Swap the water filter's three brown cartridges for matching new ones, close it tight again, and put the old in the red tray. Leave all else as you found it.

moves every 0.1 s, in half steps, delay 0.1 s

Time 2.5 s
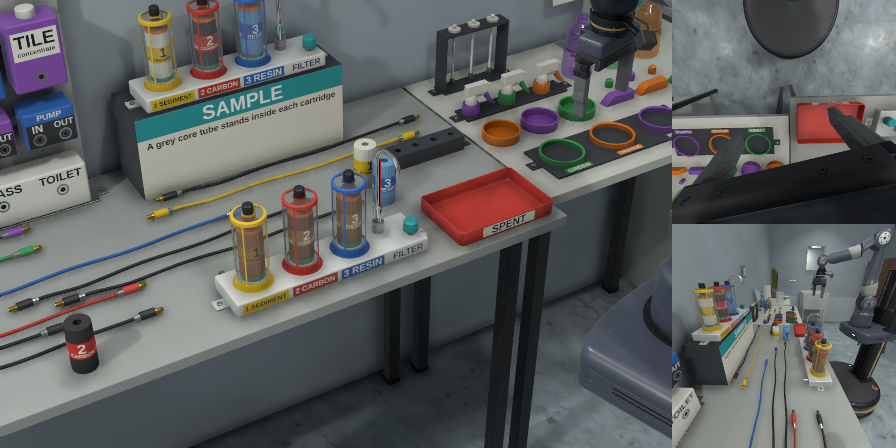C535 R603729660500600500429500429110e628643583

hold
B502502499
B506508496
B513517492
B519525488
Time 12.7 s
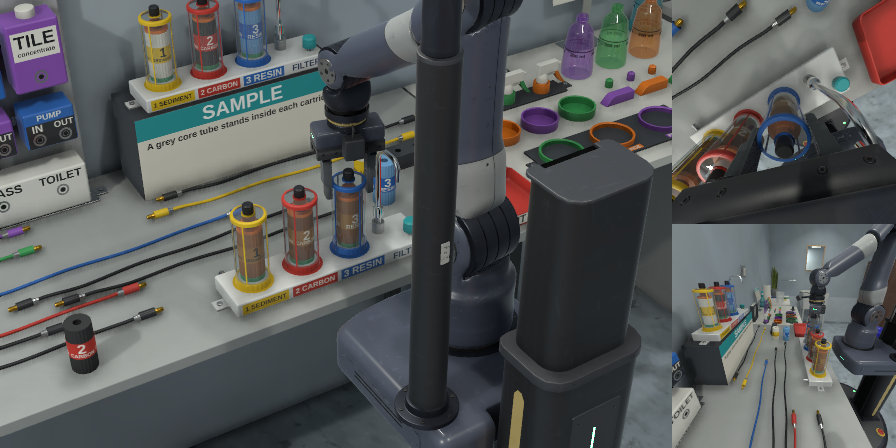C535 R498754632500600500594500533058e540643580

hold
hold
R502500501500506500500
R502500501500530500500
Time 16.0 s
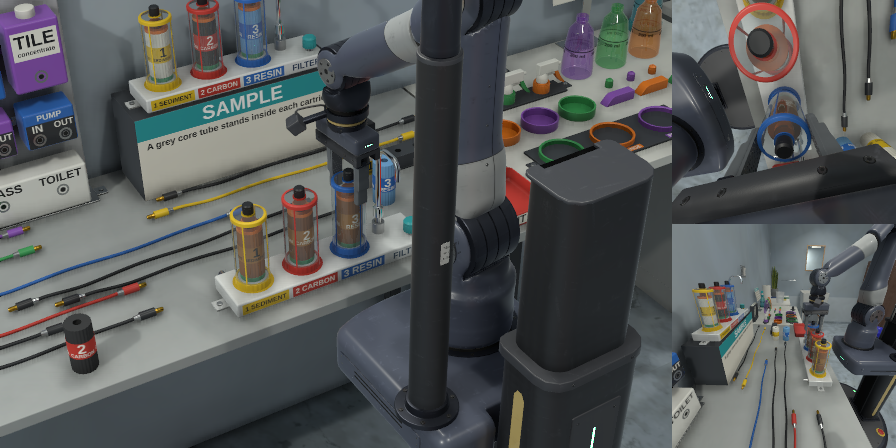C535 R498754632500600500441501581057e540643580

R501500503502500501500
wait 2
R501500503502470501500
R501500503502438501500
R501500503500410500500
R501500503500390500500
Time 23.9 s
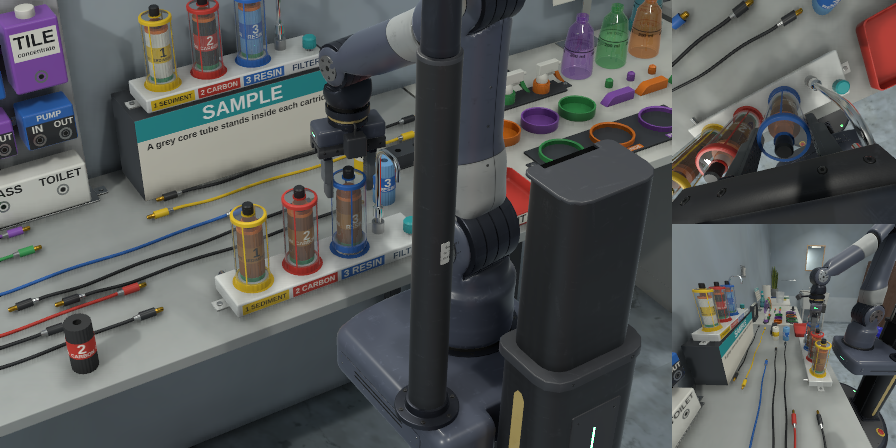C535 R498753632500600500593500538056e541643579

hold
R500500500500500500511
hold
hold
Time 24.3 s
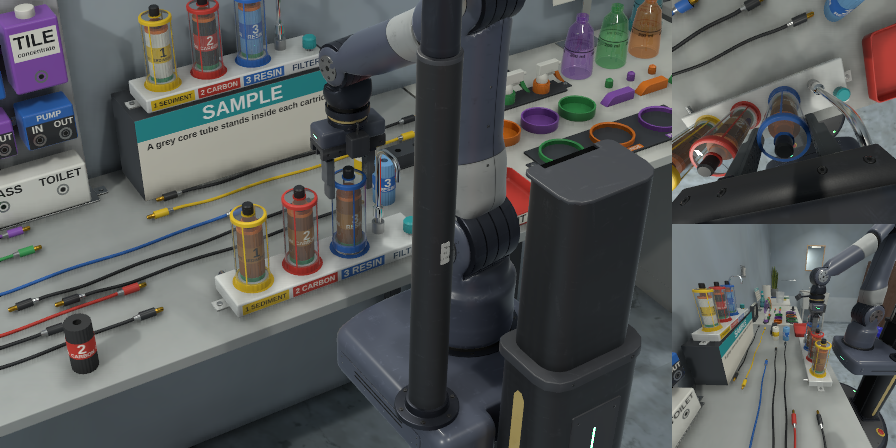C535 R498753632500600500590501544058e541643579

hold
R500500500501506498500
R500500500500530500500
R502500501500558500500
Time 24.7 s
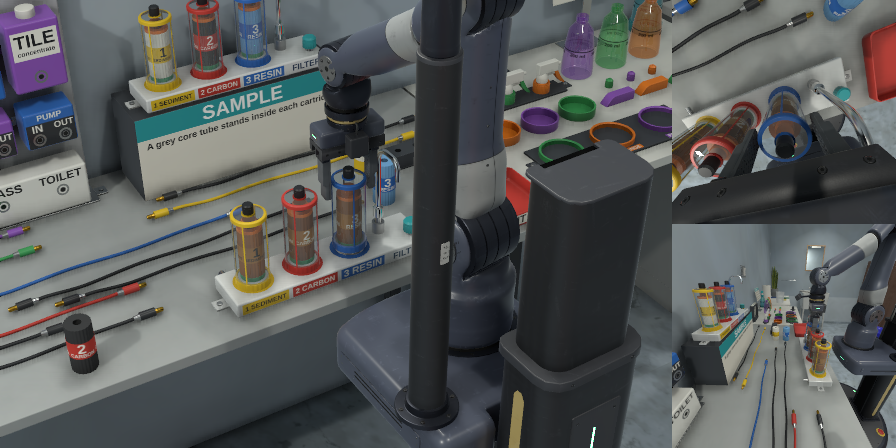C535 R498753632500600500591500543067e541643580

R503498499500588500500
R501498498500608500500
R500500500500616500500
R502500501500618500500
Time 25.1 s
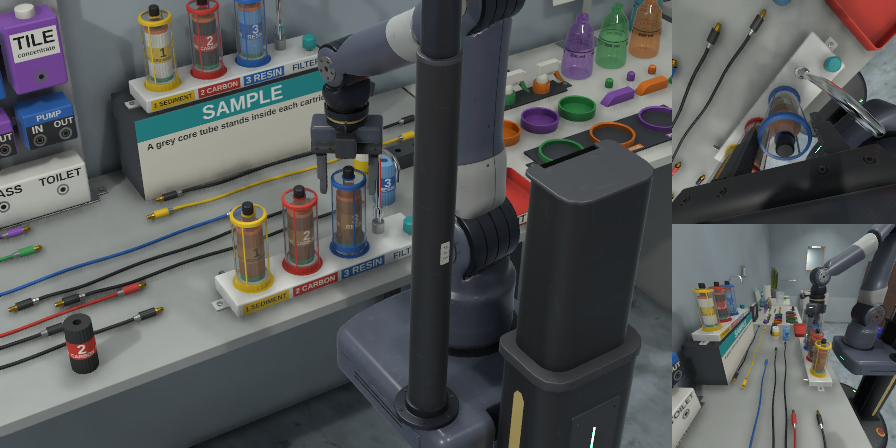C535 R498753632500600500598500483067e541643579

R502500501502618501500
R502500501500616500500
R500500500500616500500
R500500500500618500500
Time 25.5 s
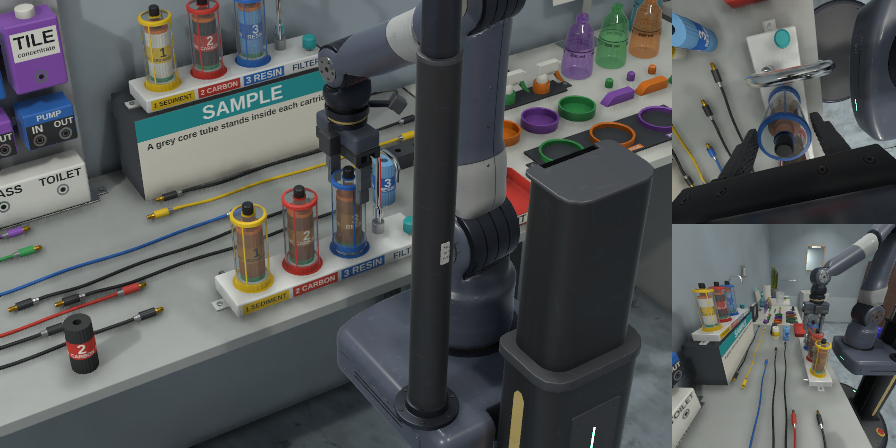C535 R498753632500600500548500413067e541643579

R501500498500616500500
R502500501500616500500
R502500501500618500500
R502498501500618500500
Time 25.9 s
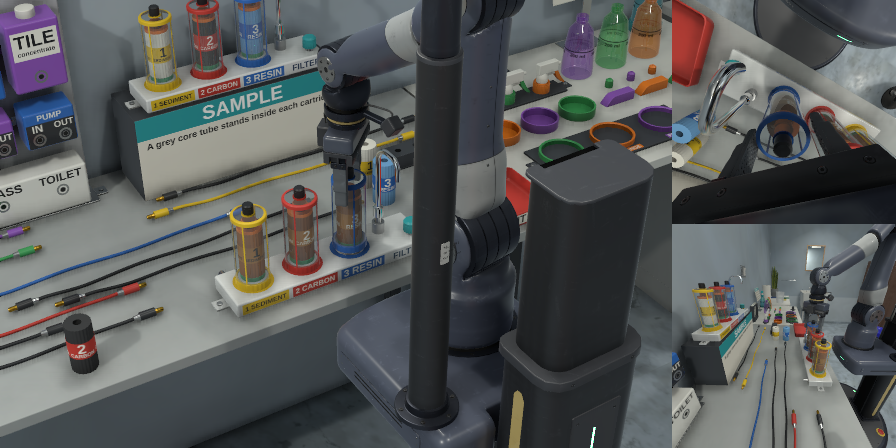C535 R498753632500600500463500407067e541643580

R500498500502616501500
R500500500502616501500
R501500498499618502500
R502500501499618502500
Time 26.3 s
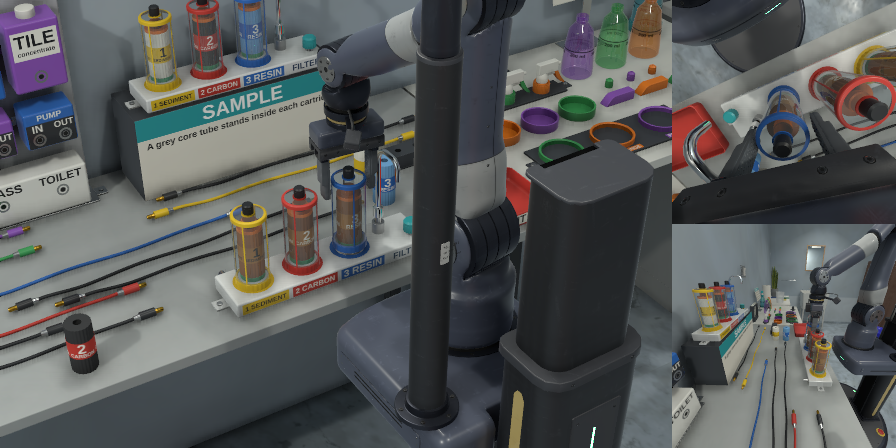C535 R498753632500600500405501470067e541643579

R502500501500616500500
R500500500500614500500
R500498500500598500500
R500498500500574500460
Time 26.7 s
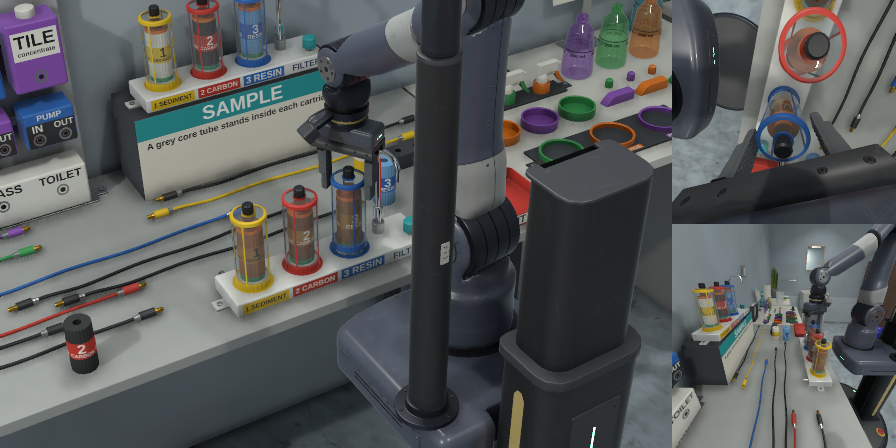C535 R498753632500600500417500555067e541643580

R502500501500542500460
R502500501500514500460
R500500500502502501460
R499500502502494501490
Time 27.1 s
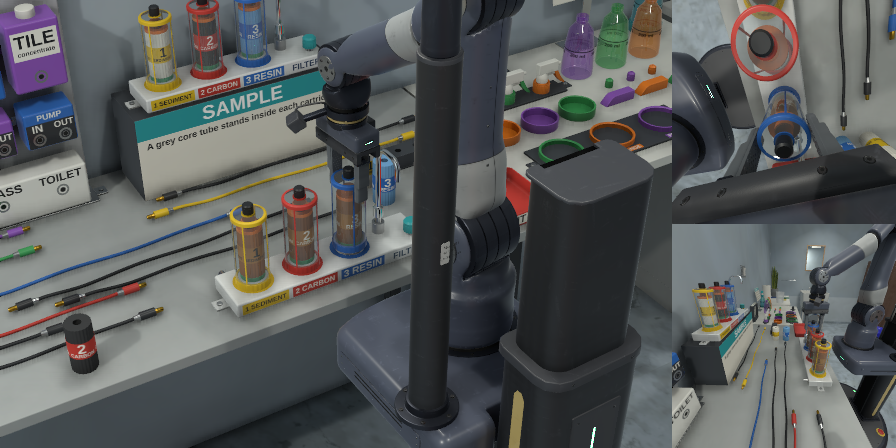C535 R498753632500600499441501581057e541643580

R499500502502470501490
R499498502502440501490
R499498502500412500500
R499498502500392500500
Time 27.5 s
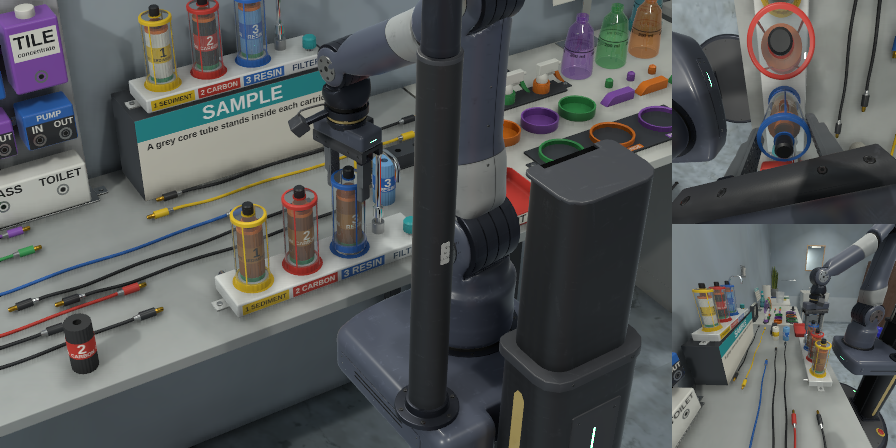C535 R498753632501600500425501566057e541643579

R499498502500384500500
R499496502500382500500
R499496502500382500500
R499496502500380500500
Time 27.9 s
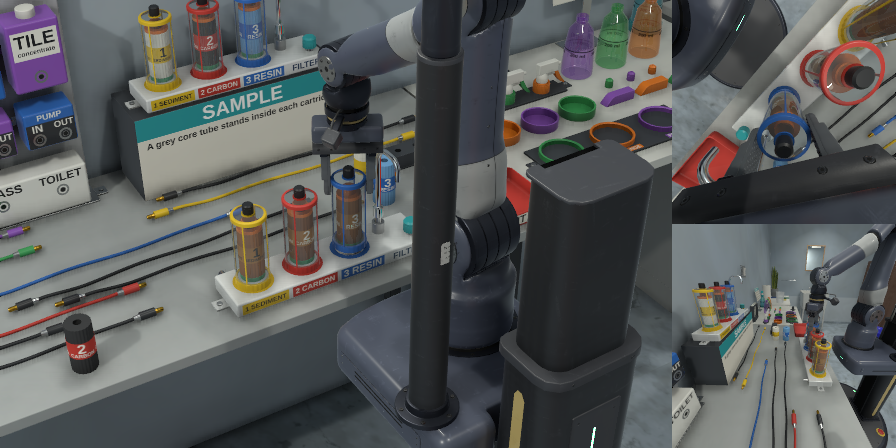C535 R498753632500600500401500488057e541643579

R499496502500382500500
R499496502500382500500
R499496502500382500500
R499496502500382500500
